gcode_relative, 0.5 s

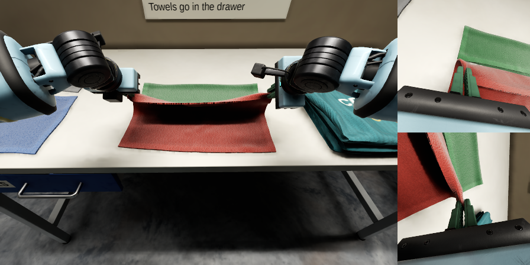R 671 -207 914, 69 1 -72, 72 1 69, 5. L 672 198 916, 66 0 -75, 0 -100 0, 5. Base. Head 0 46. Camera 223 0 1217, 70 0 -72, 0 -100 0

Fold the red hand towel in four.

T1 G91 G1 X-42.0 Y0.1 Z-31.6 A-0.2 B1.4 C0.0 S7.0
T2 G91 G1 X-42.4 Y0.3 Z-31.5 A0.0 B2.6 C-0.1 S7.0
